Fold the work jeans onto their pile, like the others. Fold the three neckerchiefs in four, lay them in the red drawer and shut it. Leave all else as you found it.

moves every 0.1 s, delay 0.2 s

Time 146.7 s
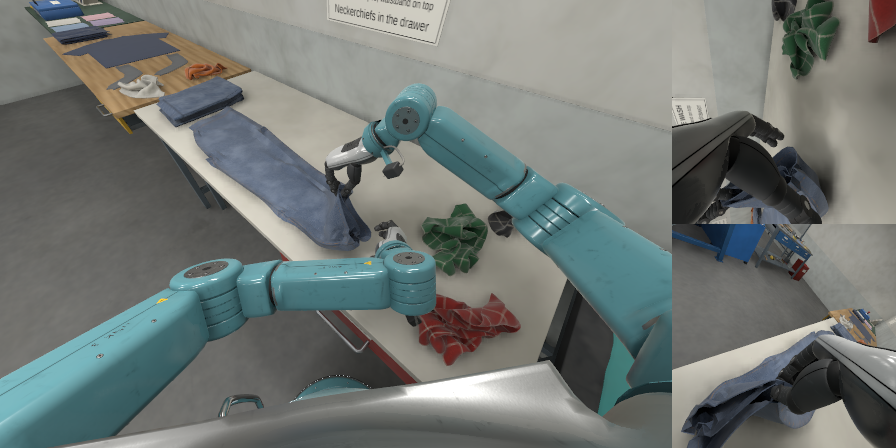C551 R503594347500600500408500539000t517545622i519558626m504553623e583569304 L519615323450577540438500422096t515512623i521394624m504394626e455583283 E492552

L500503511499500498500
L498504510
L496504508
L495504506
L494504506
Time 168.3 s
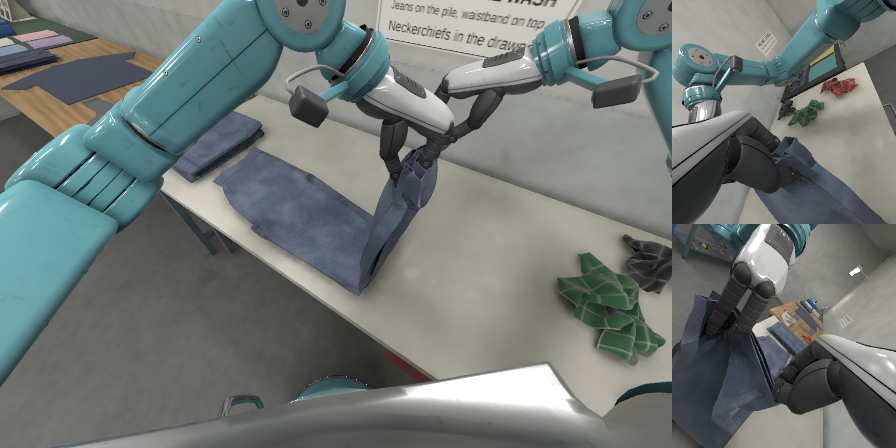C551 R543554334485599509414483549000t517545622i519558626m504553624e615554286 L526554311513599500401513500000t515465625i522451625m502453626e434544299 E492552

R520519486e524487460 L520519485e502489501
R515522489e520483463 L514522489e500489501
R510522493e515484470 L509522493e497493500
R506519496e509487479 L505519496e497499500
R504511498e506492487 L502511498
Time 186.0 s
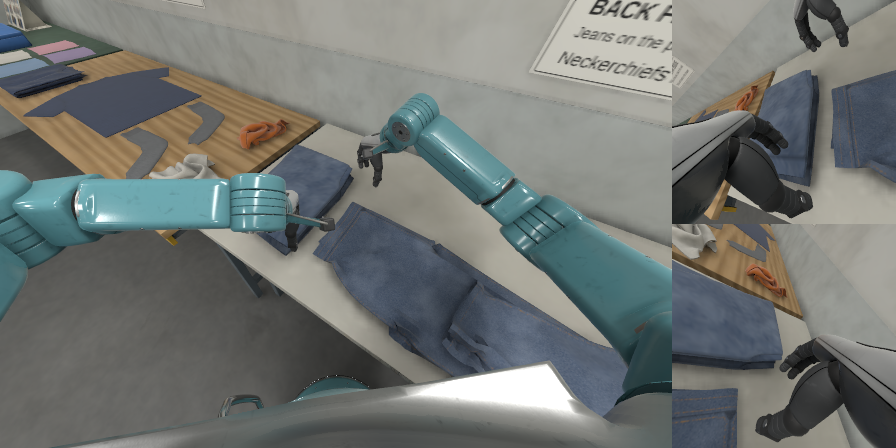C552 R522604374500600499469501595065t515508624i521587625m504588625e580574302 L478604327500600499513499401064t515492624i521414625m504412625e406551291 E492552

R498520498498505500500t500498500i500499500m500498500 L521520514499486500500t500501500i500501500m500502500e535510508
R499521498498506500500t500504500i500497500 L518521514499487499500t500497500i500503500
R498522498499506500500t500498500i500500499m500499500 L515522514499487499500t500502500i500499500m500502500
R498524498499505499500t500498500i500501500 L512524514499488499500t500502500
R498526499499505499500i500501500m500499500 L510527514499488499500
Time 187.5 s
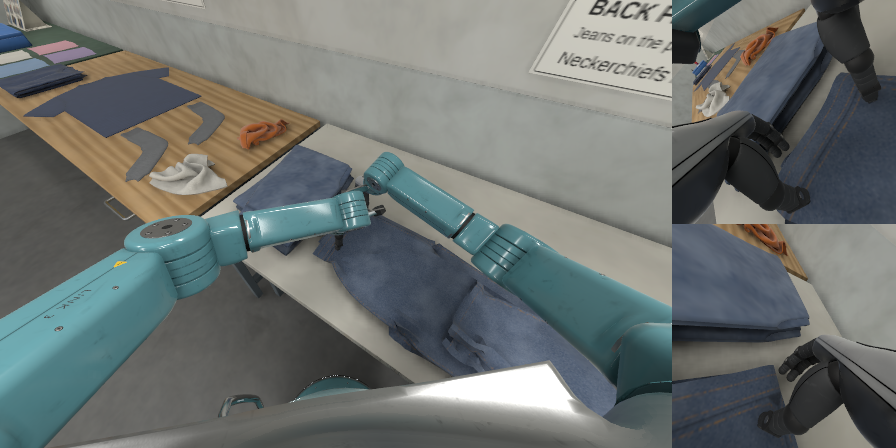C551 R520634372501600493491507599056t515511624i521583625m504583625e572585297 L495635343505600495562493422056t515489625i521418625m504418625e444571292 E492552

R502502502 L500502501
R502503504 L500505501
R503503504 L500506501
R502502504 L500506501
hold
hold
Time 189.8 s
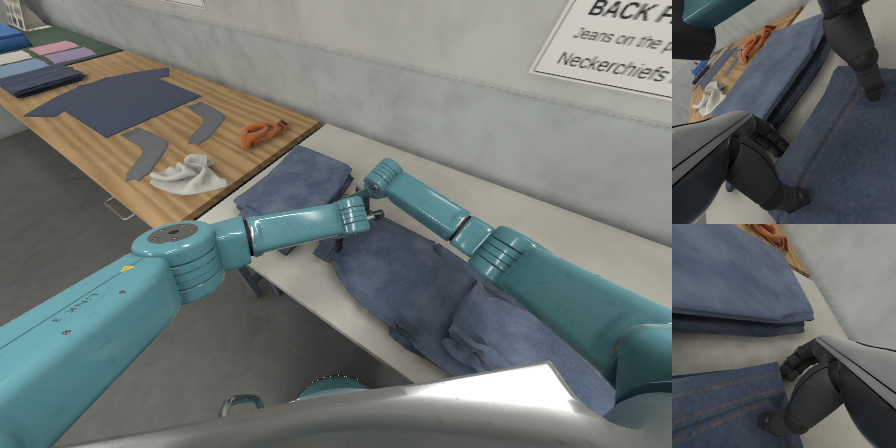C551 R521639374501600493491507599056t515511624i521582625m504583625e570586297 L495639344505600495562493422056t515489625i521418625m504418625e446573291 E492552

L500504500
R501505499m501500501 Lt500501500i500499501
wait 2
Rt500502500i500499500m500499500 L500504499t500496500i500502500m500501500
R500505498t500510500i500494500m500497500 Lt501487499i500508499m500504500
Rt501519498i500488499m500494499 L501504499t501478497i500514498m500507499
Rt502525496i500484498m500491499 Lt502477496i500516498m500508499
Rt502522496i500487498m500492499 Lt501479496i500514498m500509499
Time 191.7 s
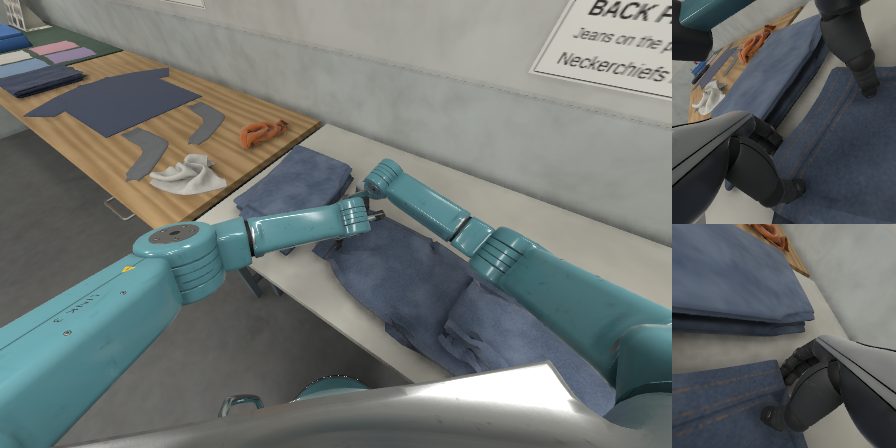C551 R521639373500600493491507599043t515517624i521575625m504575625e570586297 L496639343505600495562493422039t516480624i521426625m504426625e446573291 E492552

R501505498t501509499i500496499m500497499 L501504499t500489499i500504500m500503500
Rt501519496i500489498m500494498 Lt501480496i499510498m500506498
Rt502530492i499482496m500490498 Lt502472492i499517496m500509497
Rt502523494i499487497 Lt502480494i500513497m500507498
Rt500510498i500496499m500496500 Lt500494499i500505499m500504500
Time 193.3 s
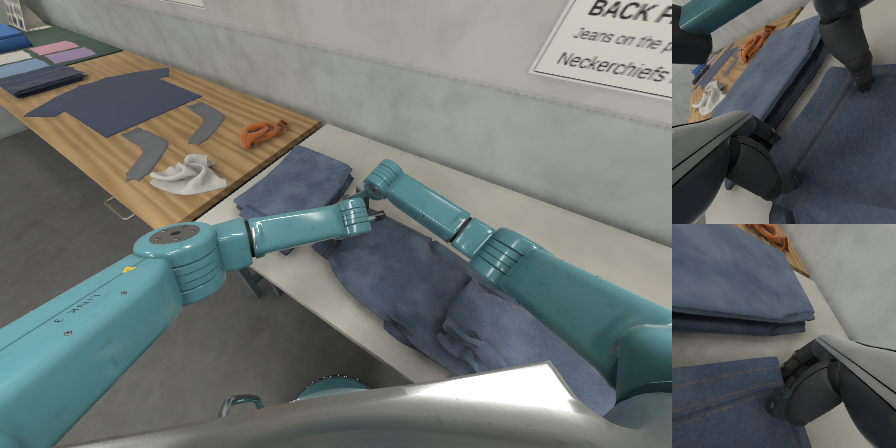C551 R521639373500600493491507599026t516528624i521569625m504569625e571586297 L496639343505600495562493422024t517470624i521431625m504430626e446573291 E492552

Lt497510501
R502505498t499500500m500499500 Lt499499501i500502500m500502500
Rt500509498i500496499m500497499 Lt500487497i499509498m500505498
Rt500502500i500499500m500498500 L501504498t501476493i499515496m500508497
Rt500504499i500498500m500498499 Lt502474491i499516495m500509497
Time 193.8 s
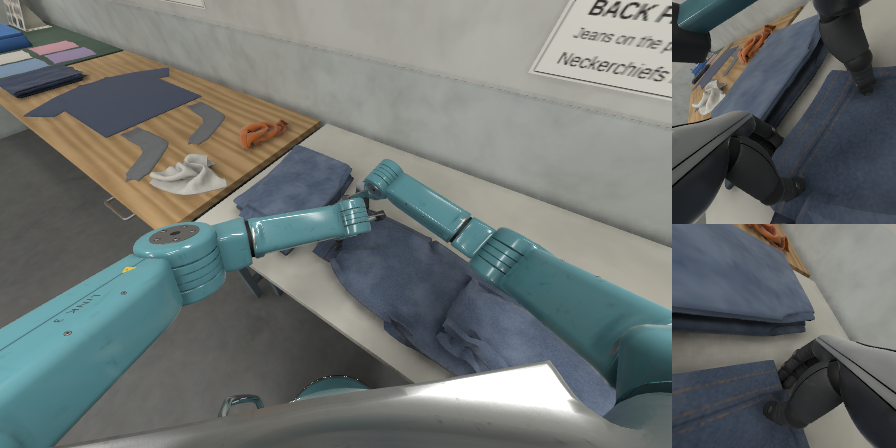C551 R521639373500600493491507599029t515525624i521570625m504569625e571586297 L496639343505600495562493422029t516475624i521431625m504431625e446573291 E492552

Rt501513497i500494499m500496499 Lt501484495i500510497m500506499
Rt501521494i500487497m500493498 Lt500493499i500505499m500502500
R501505500 Lt500498500i500503500m500500501
Rt500512497i500494499 L499504500t499500501i500502500
R502505501t500511497i500497499m500497499 Lt499501501i500502500
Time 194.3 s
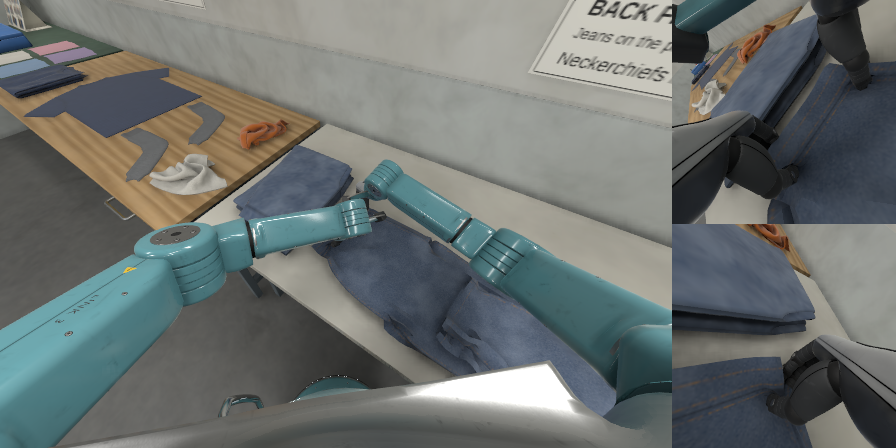C551 R521639372500600493491507599011t517535622i521560623m504562624e571587297 L496639343505600495562493422007t517461621i521439624m504438624e446573291 E492552

Rt500509498m500498500 L500505499t499503501i500501500
R502505500t500517494i499492497m500495499 Lt499497499i500505499m500503499
L501504498t500491497i500509497m500505498
R502505500t501521491i499489496m500494498 Lt501483493i499514495m500507497
Rt501522491i500488496 L501505498t501480492i499516494m500507497
R502504500m500495499
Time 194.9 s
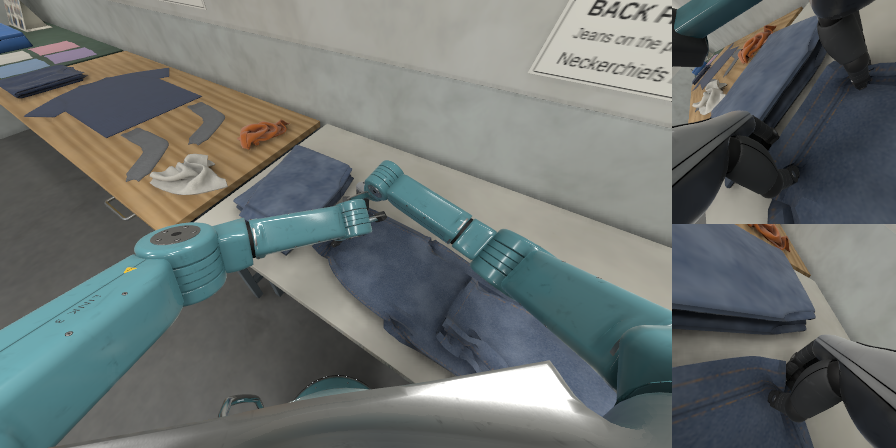C551 R521639372500600493491507599005t517538622i520557623m504557623e571587296 L496639342505600495562493422007t517461622i521439624m504439624e446573291 E492552

Rt501522490i500487495m501495498 L501504498i499516494m501506498
R502505500t501523490m501494498 Lt501480491m501507498
Ri499486495m501493498 L501504498i499517494
R501505499 Lm500507498
Ri499485494 Lt501480491i500518494
Rt501524490m500493497 Lm500507497
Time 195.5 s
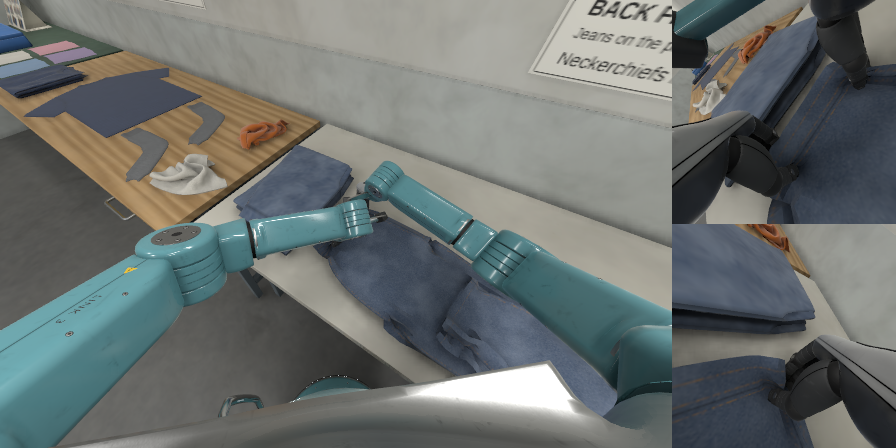C551 R521639372500600493491507599003t518539622i520557624m505556624e572587296 L497639342505600495562493422004t517460622i521440624m505441624e447573291 E492552

R502505500 Lt501479490i499518493m500508497
Rt501524489i500484494 Lt501478490
Rt501524489 L501504498
hold
Rt501525489m500492497 Li499518493
Ri500483493
hold
Lm501508497
Rt501526488m500492496
R502505500
R502503500500499499500 L501502499t500477490
R502500499 L501499499499501501500
R503496499501498500500 L502495498500501501500i497518493
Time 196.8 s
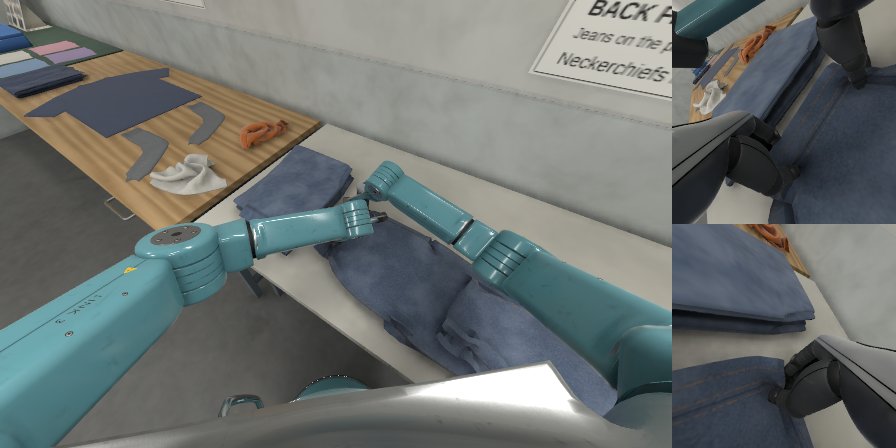C551 R521639372500600493491507599002t518539623i520558625m504555624e572587296 L497639342505600495562493422004t518460622i523441625m505442624e447573291 E492552

R504492498502497500500 L504491497500501501500i497519492m500509496
R505488498502497500500 L505488497501502501500t501476489
R504487498501497500500i500482492m501492496 L505487496t501476489
R505486498501497500500 L505487496500501501500
R505486497501497500500 L505487496500501501500
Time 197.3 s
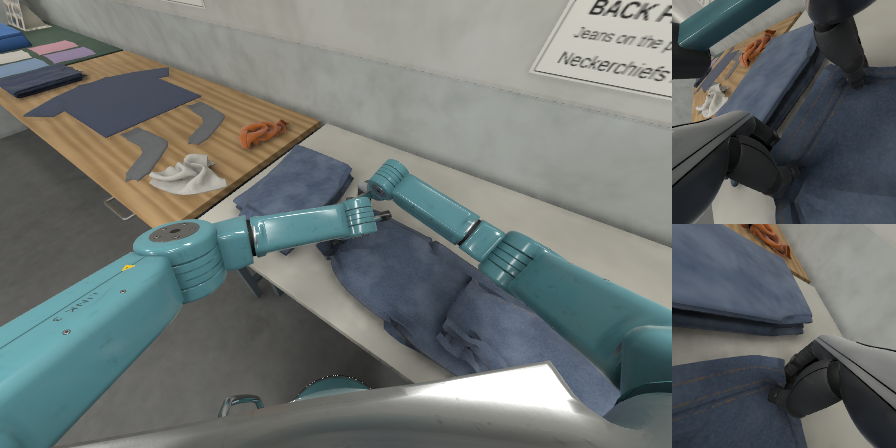C551 R522635370501600495486505599002t518540623i520558625m503555624e576586295 L498634341503600496560495420003t517460623i521441625m504443624e446571292 E492552

R506486496501497500500 L506486496501502501500i499520492
R507485496501496500500 L507485495501502501500
R508484495501496500500 L508485494500502501500
R509484494501495500500 L509485493500502501500
R511484493501495500500 L511484492501502500500
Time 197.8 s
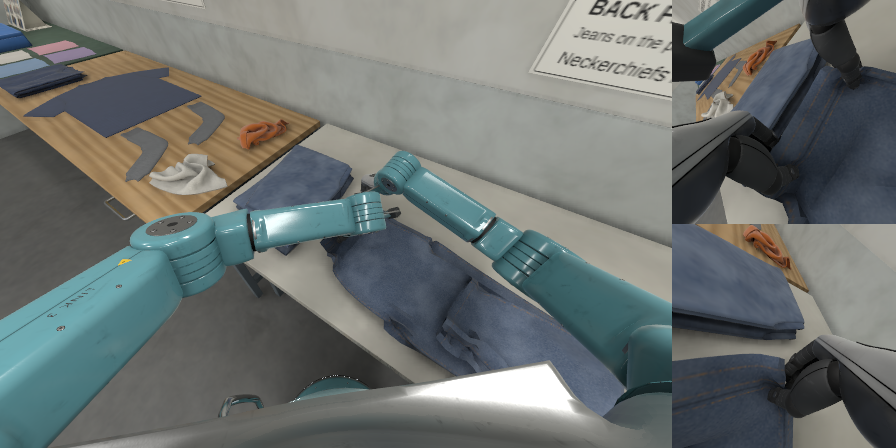C551 R524628368501600497480503598002t518540623i521558625m504555624e581585294 L501628339502600497558497419003t516460623i518441625m504443624e447569293 E492552

R512483491500495500500 L512483491501502500500
R514482490500496500500 L513483490500503501500e507490503
R515482490501495500500 L514482489500503501500
R516481489501495500500 L516481489
R516480488500495500500 L516481488501502500500
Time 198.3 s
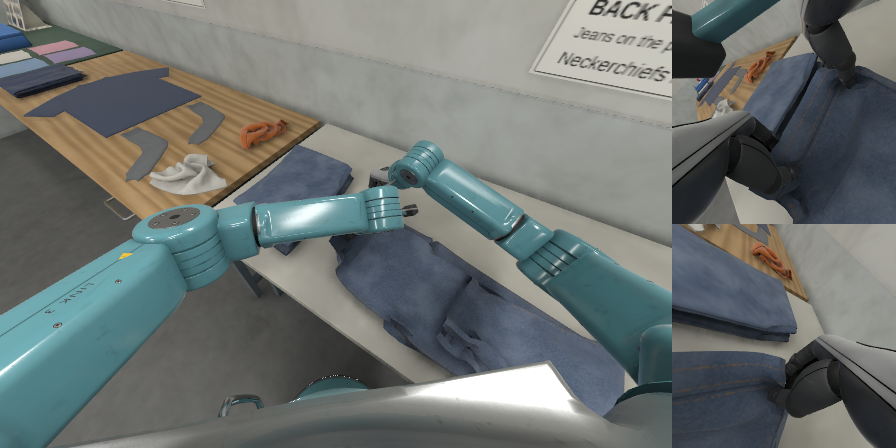C551 R530620364501600498472502596001t518540623i521558625m504555624e589583292 L507619334501600498555498416003t516461623i518441625m504444624e450566294 E492552

R516482488500496500500 L516482488501502501500
R515483489500496500500 L515484489500502501500e511487502
R513486491500497500500 L512487491500502500500e509485503
R510489494500498500500 L509490493e506488502
R506494496 L505494496
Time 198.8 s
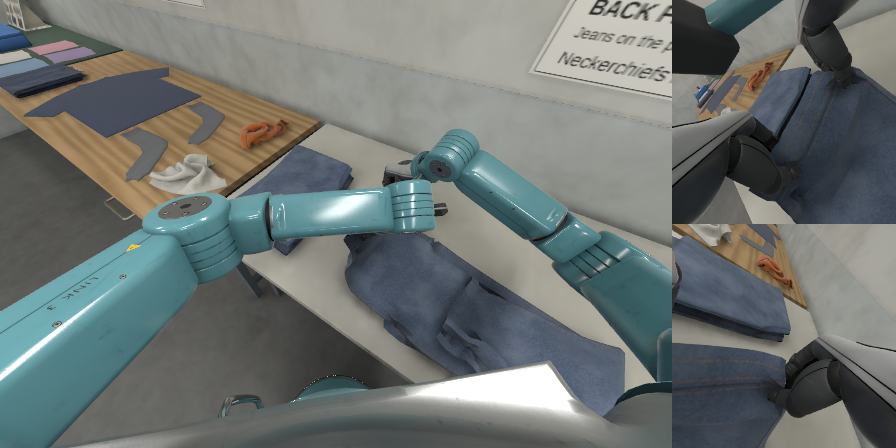C551 R538610358501600500464501593001t519540623i521558625m504555624e599578288 L515610328499600499551499414003t516461623i518441625m504444624e456561294 E492552

R502498498500499500500
hold
hold
hold
hold
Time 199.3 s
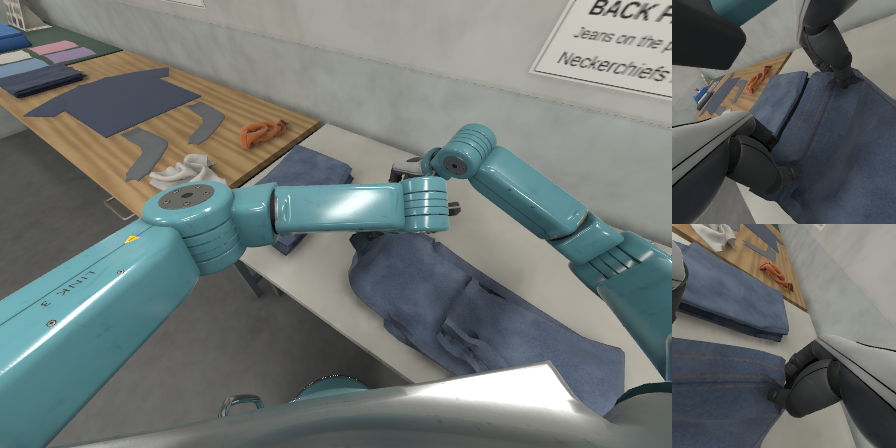C552 R540607356500600500462500593001t519540623i521558625m504555624e603577287 L517607326500600499550499414003t516461623i518441625m504444624e457558295 E492552

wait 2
R500500501
L499500500 B499499501
R499499502 L498500501 B498497502
R499499502500501500500 L498500502500501500500 B497496503
R499500503 L498500503 B496495504
R498500503501501500500m501492496 L496500504500501500500 B495494504
R497499504501501500500 L496500505 B494492505
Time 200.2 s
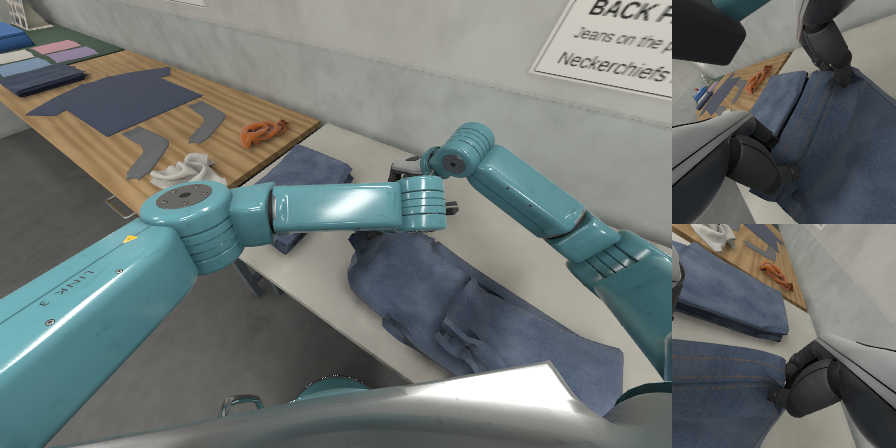C552 R540607357500600500463501593001t519540623i521558625m504555624e602577287 L516607327500600499549499413003t516461623i518441625m504444624e456558295 E492552

R497500504500501500500 L496500505500501501500 B493491506
R497500505500502500500 L495500506500502501500 B492491507
R496500505 L494500506500502500500 B492490508
R496499505500502500500 L494499507 B491489508
R497500506 L494499508500502500500 B491488508
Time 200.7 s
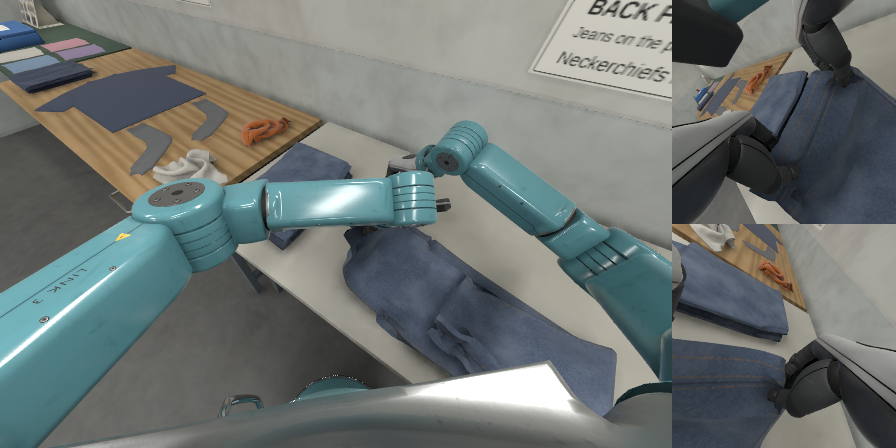C552 R538607359500600500465500594001t519540623i521558625m505555624e599577289 L514607330499600499548500412003t516461623i518441625m504444624e454558296 E492552

R497500506500502500500 L494500507 B490488509
R495499507 L493500507500502500500 B490488510
R495499507500502499500 L493500508500502500500 B490488510
R495500507501502499500 L493499509500502500500 B490487509
R496500507501502500500 L494500508500502500500 B490487509
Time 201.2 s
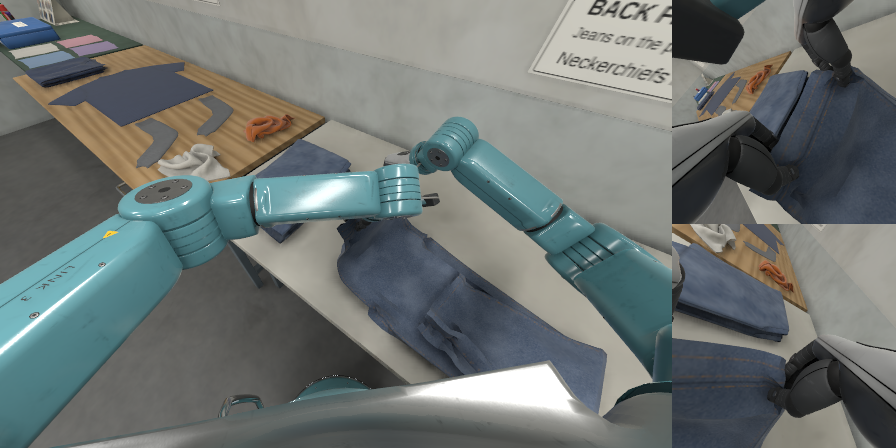C551 R536607362500600500468500595001t519540623i521558625m505555624e596578291 L511607334499600499545499411003t516461623i518441625m504444624e451557297 E492552

R497500507500502500500 L494500508 B490487509
R495499506500502500500 L494500508500502500500 B490488509
R495500506500502500500 L494500508500502500500 B490488509
R496500506 L494500507 B491489508
R497500506500501500500 L495500507500501500500 B492489508
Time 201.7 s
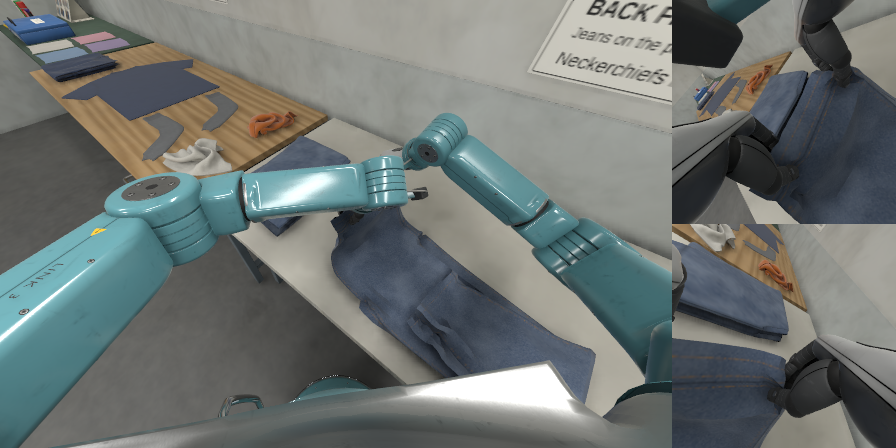C552 R534607366501600500472500596001t519540623i521558625m505555624e592578294 L508607338499600499541499409003t516461623i518441625m504444624e447557298 E492552

R497500506500502500500 L495500507500502500500 B492490507
R497500505 L495500506 B493491507
R498499504501501500500 L496499505501501500500e497495502 B494492506
R498499504501501500500 L497500505 B494493505
R498500503 L497500504500501500500 B495495504
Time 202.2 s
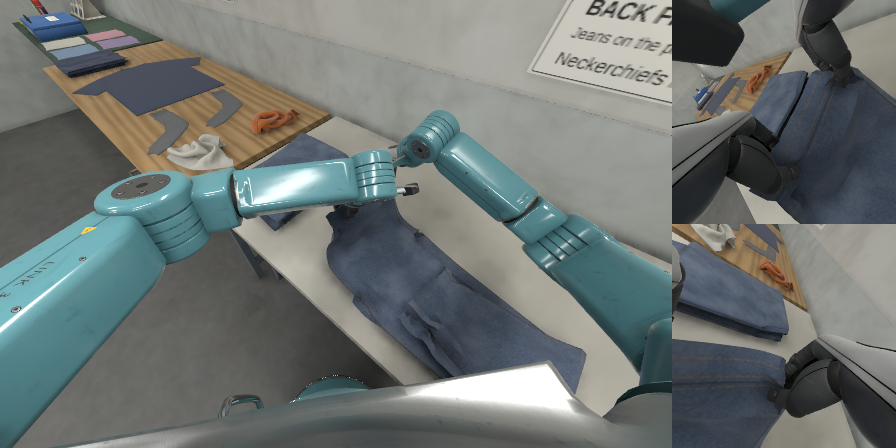C551 R532607368500600500474500597001t519540623i521558625m505555624e589578296 L505607342499600499539499408003t516461623i518441625m504444624e445556298 E492552

R498500502 L497500502 B496496503
L498500502 B498497502
R500500502 L499500502 B499498502
hold
hold
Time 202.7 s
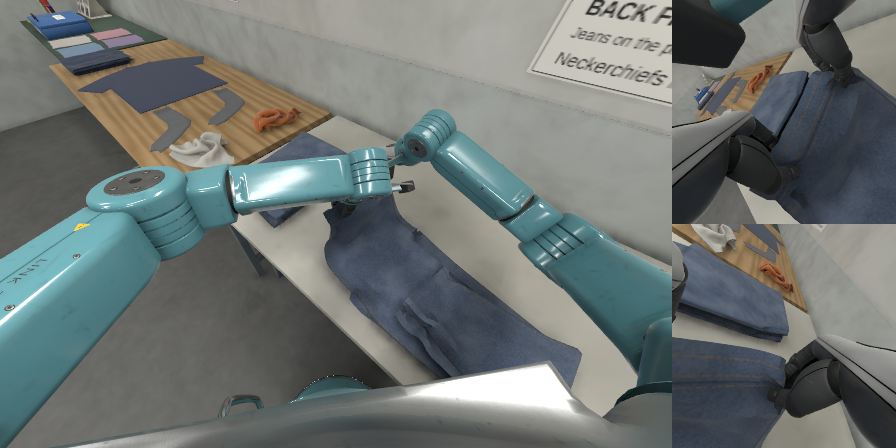C551 R531607370500600500475500597001t519540623i521558625m505555624e588578297 L504607343499600499538500408003t516461623i518441625m504444624e444555298 E492552

hold
hold
R501499499 L501499499
R503493496502499501500 L504493496502501501500
R507486493503499501500 L507486492503501501500
R511480489505498501500 L511480489505501502500
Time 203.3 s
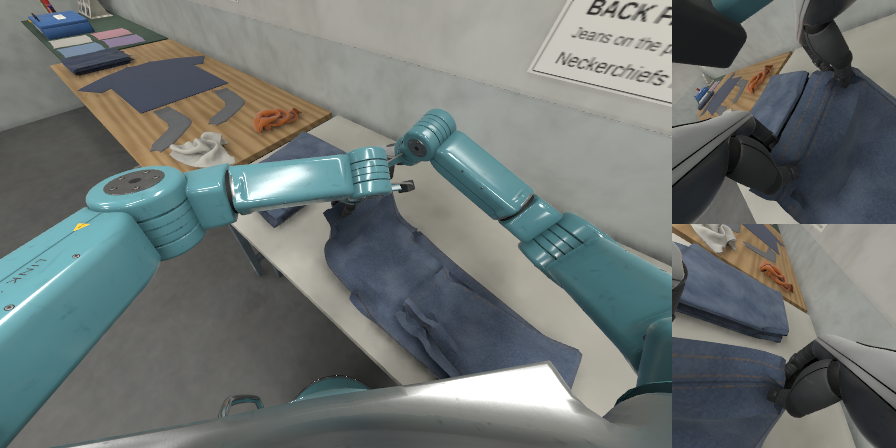C552 R531607369500600500475500597001t519540623i521558625m505555624e589578296 L504606343499600499538500408003t516461623i518441625m504444624e444554298 E492552

R513476486506498502500 L514475487506502502500
R515473485506497502500 L515473485507503502500
R515472484506497502500 L515473484506502502500
R514473484506497502500 L515473485506502503500t502475489e514480501
R514473485506497502500 L515474485506502503500m500508497e515473501
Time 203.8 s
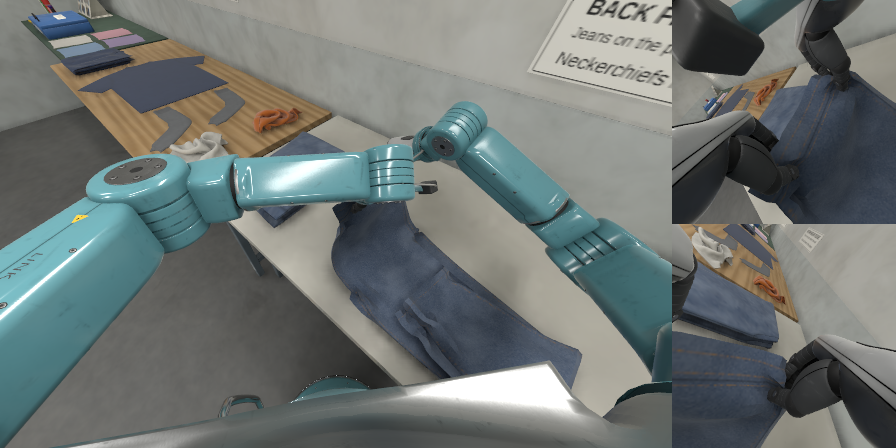C551 R537595363497599510471489595001t519540623i521558625m505555624e600575291 L510595337496599510534511407003t517460623i518441625m504444624e449549298 E492552

R513475486506498502500 L514476486506502502500e513476499
R512477488505498502500 L512478488505502502500t502475488e512484498
R509481490504498502500 L510482490505502501500i502521491e511488498
R507487493503498501500 L507487493503501501500e507488499
R504492496 L504493496502500501500m501508496e505490499
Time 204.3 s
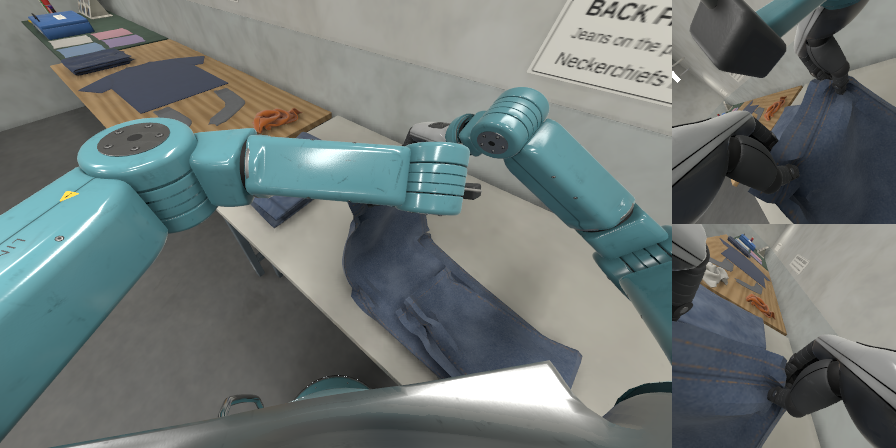C551 R543584357493598520468479592001t519540623i521558625m505555624e608572285 L517583331493598520531521407003t517460623i517440625m504444624e454540298 E492552

Li504521492
L500499500
hold
Lt501474488
Li501521491
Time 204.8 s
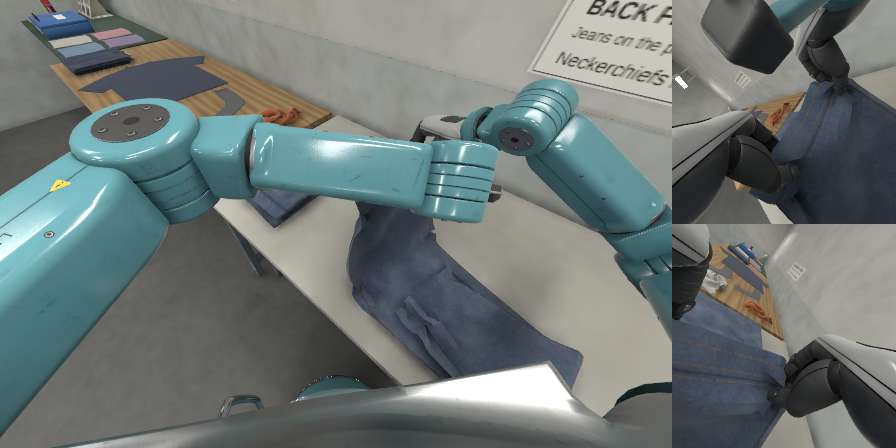C551 R545580355492597522467476591001t519540623i521558625m505555624e611570283 L518579329492597523530524408002t518460623i518441626m504444624e457536298 E492552

hold
Lm501508497
hold
Lt499473487
Lm500509496 B495496500
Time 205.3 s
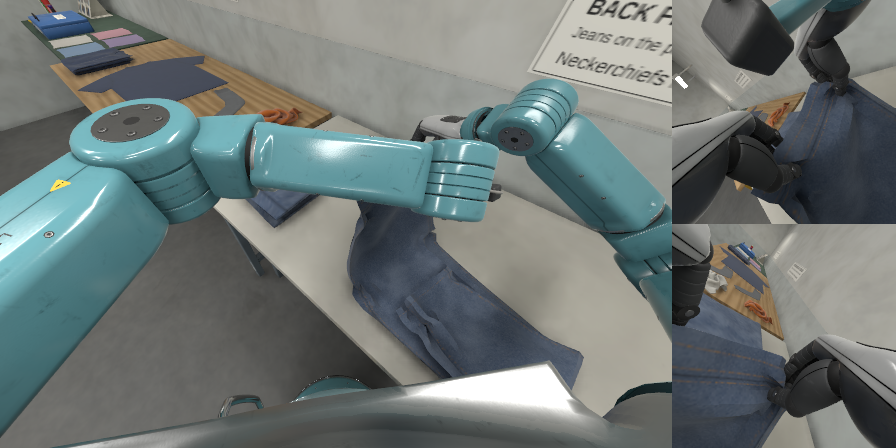C551 R545580355492597522467476591001t519540623i521558625m505555624e611570283 L518579329492597523530524408002t520461624i524442626m505445624e457536298 E492552

B486489500
B474480500
B464471499
B458466499
B455464499
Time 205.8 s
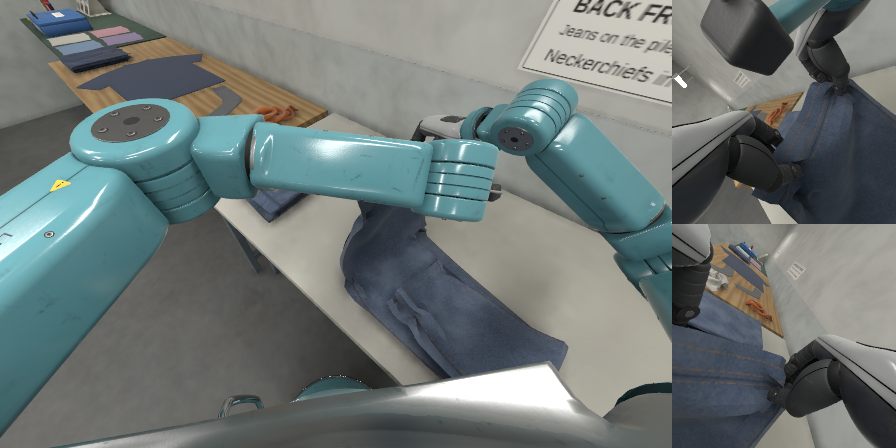C552 R545580355492597522467476591001t519540623i521558625m505555624e611570283 L519579329492597523530524408002t520461624i524442626m504446624e457536297 E492552

B455464499
R500499500 B459467499
L500500500 B466473499
B475480500
B487489500
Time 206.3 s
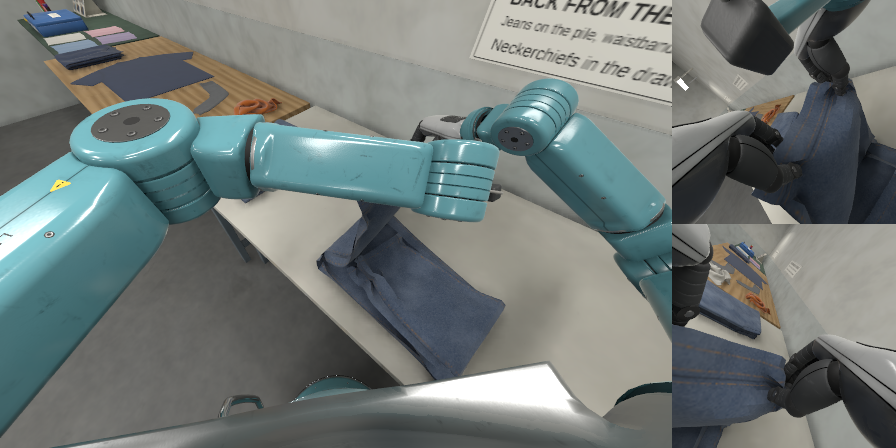C551 R545579355491597523467476591001t519540623i521558625m505555624e609570286 L518579329492597523530525408002t520461624i524442626m504446624e454536300 E492552

hold
hold
hold
hold
hold
